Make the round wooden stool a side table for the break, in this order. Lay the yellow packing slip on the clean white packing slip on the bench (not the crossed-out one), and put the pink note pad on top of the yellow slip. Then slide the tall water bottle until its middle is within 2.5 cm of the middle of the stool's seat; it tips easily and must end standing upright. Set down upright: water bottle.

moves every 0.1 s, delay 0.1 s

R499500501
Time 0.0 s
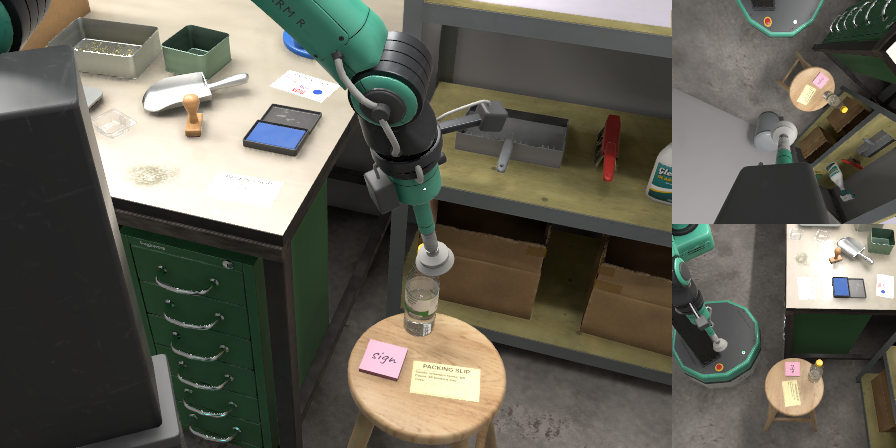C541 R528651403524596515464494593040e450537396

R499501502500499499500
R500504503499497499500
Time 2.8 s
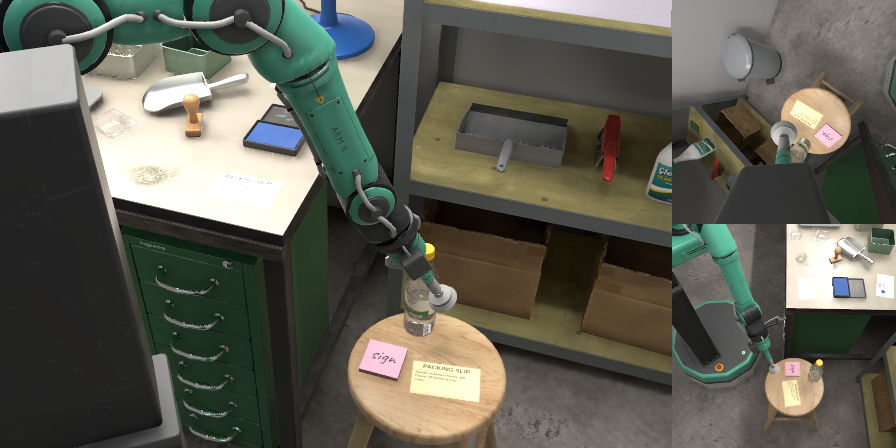C541 R540709443545588516419548466040e473578419

R504524516492483499500
R504523517493483499500
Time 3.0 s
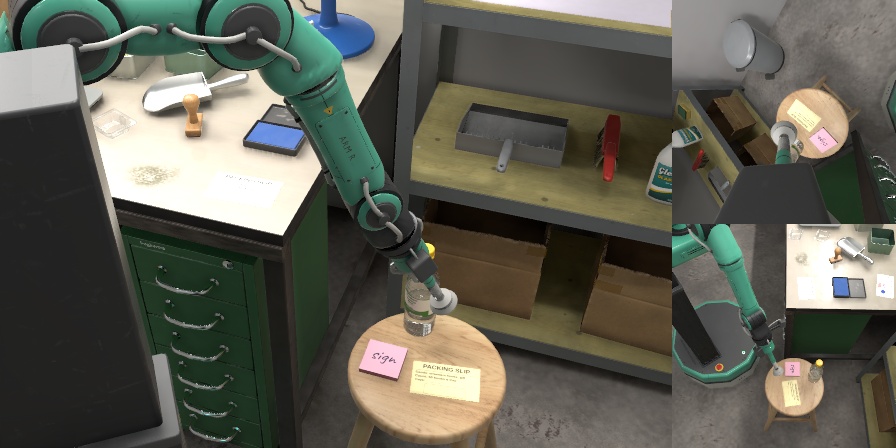C541 R542714446544588516425546453040e475584421

R503523517493483499500
R503521515494484498500
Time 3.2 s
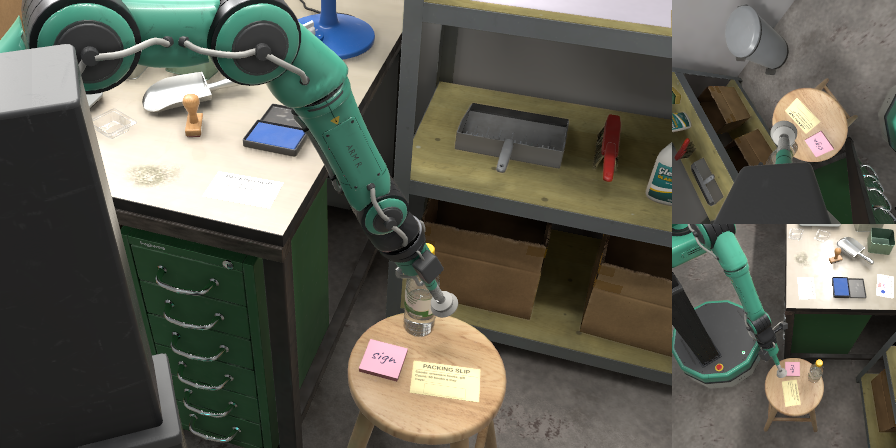C541 R543719450542589517432543441040e477589423

R502518513495486497500
R501512510497491497500
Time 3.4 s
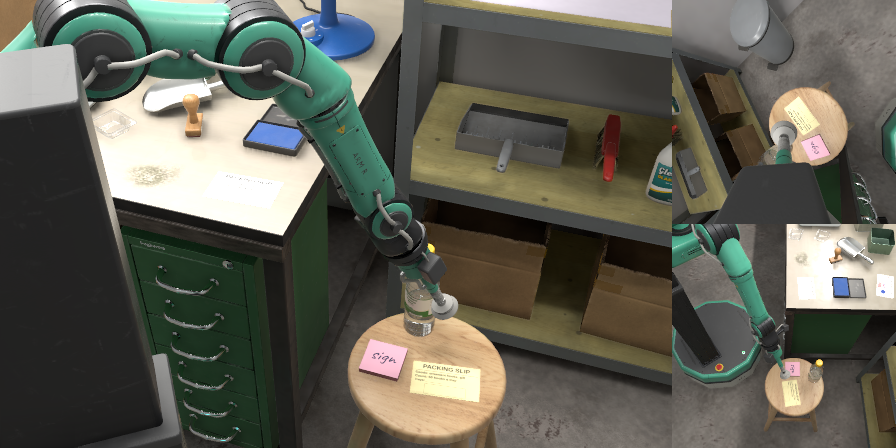C541 R544724453541589518439541432040e477594425

R500507506498494498500
R500503503
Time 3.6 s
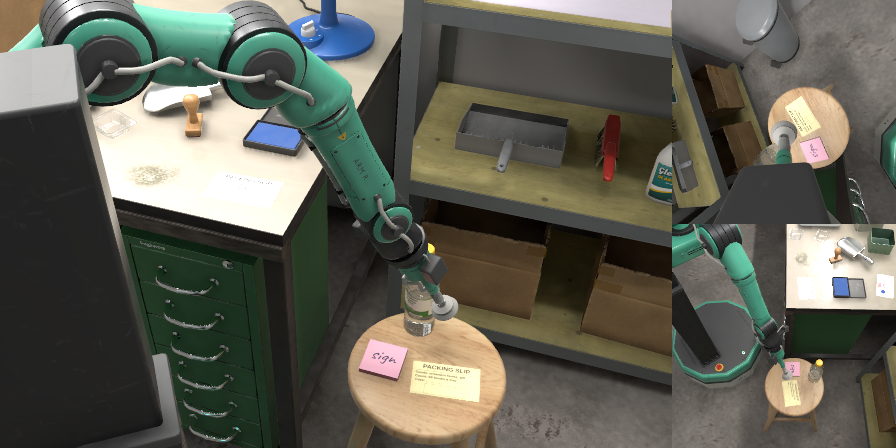C541 R544726455542589518444541428040e478598426

hold
hold
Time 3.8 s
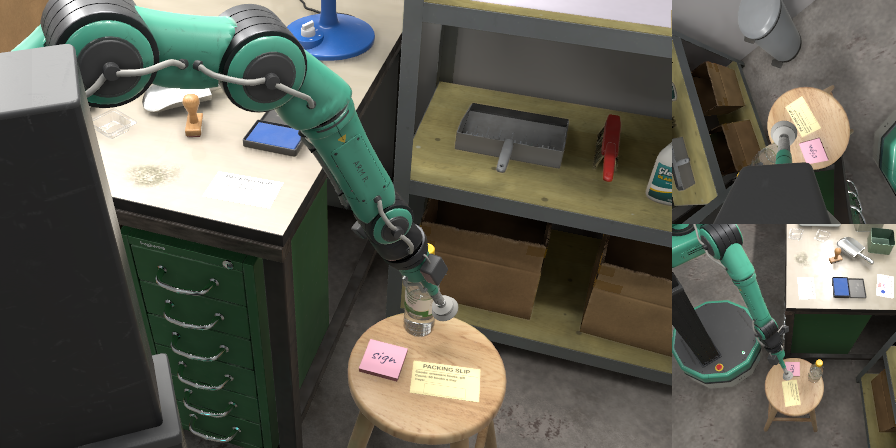C541 R544727455542589518446540426040e478599426

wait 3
R498499500
R498498500
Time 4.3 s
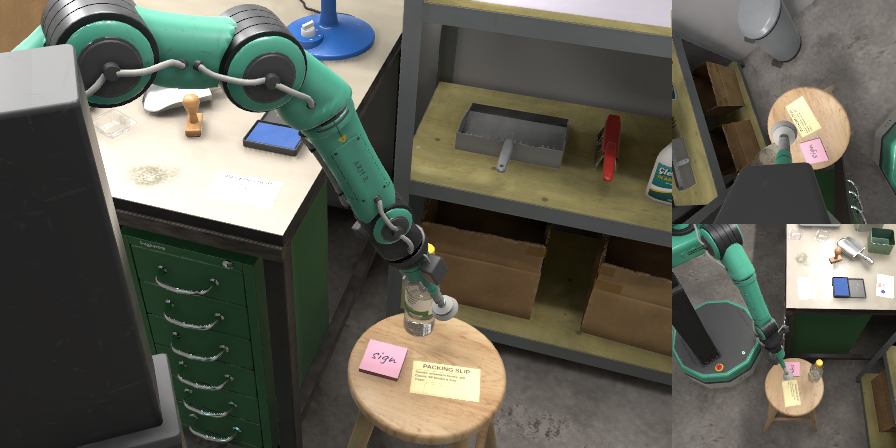C541 R544727455542589518446541426040e478599426

hold
hold
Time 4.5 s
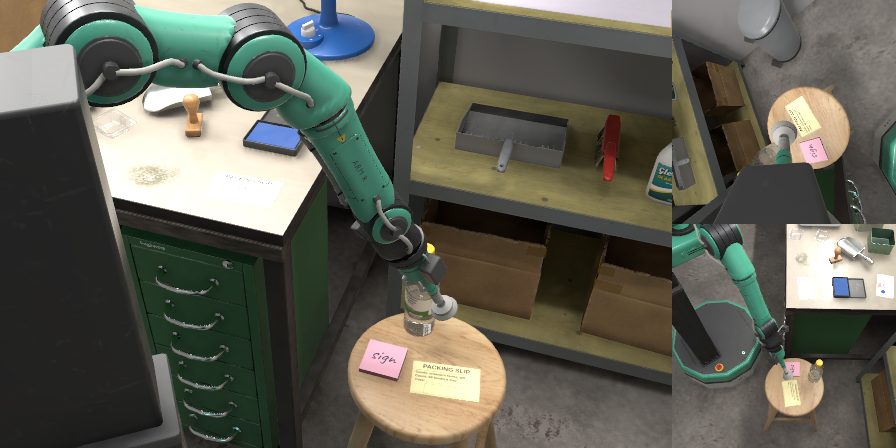C541 R544727455542589518446541426040e478599426

hold
R499501500
R499505500e498507500
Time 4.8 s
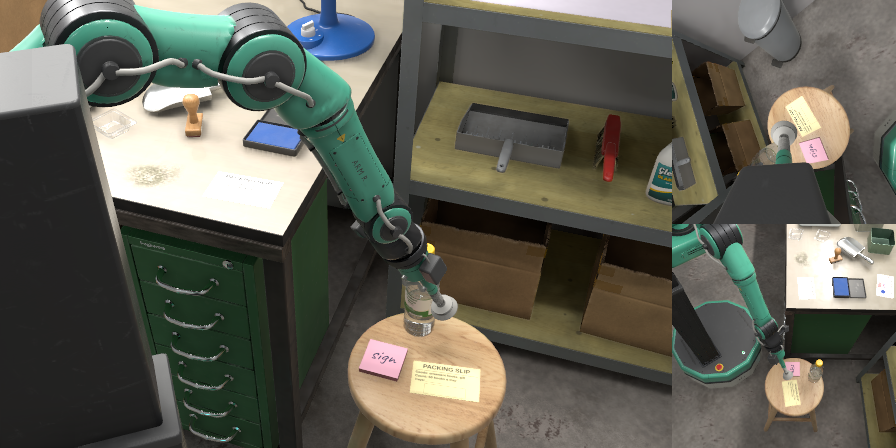C541 R544727455542589518446541426040e478599426

R499511500e498513500
R499517500e499518500
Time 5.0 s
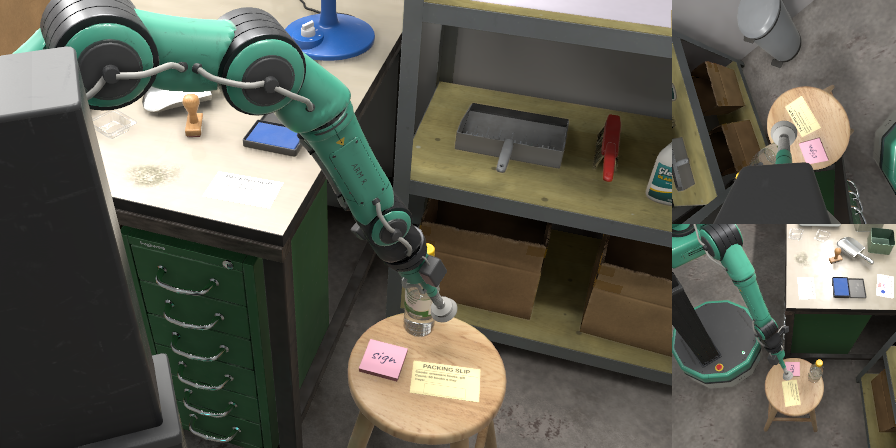C541 R544729455542589518446540426040e477600426

R500521500e499523500
R499527500e499528500
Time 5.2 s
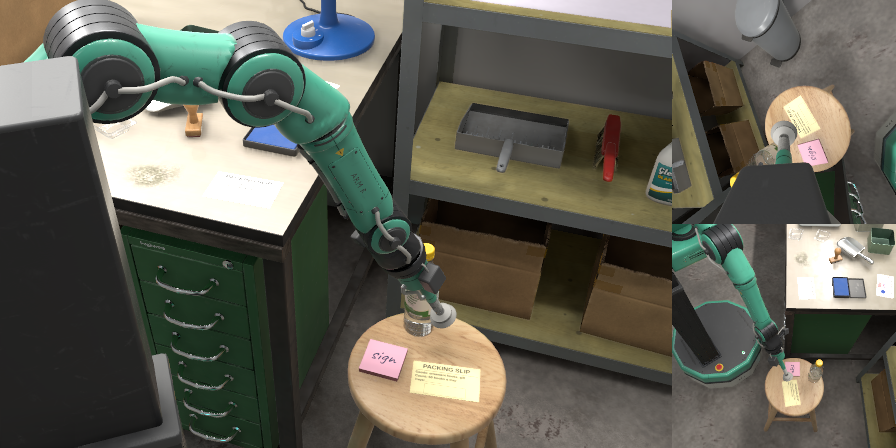C541 R544733455542589518446541426040e477604426

R499528500e500529500
R499526500e500527501
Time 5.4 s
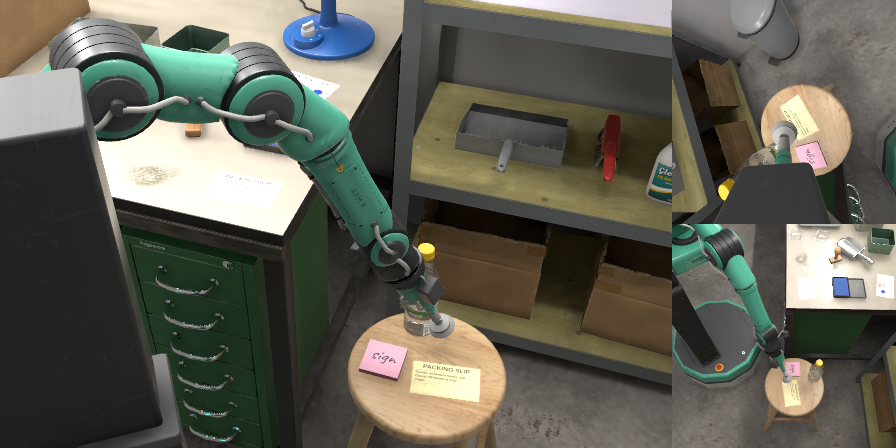C541 R544739455541589518446540426040e477610426

R500523500e500523500
R500521500e500522500
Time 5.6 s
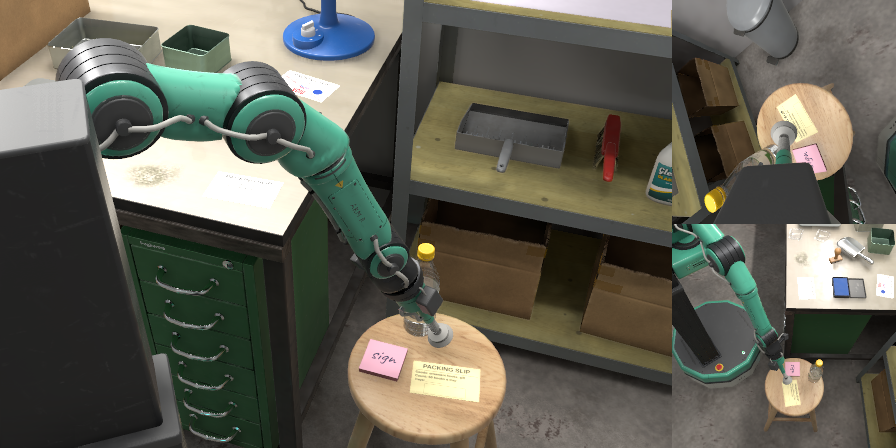C541 R544745455542589518446540426040e477616426

R499521500e500522500
R499521500e500521500
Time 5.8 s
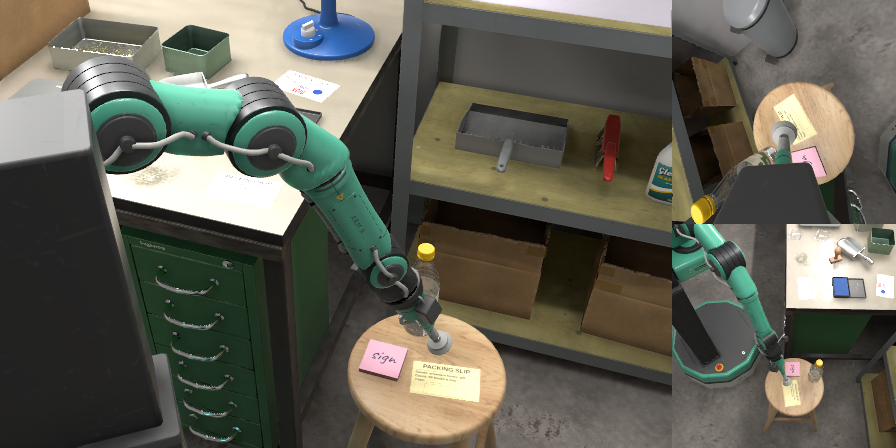C541 R544750455542589518446540426040e477621426

R499519500e500520501
R499516500e500517500
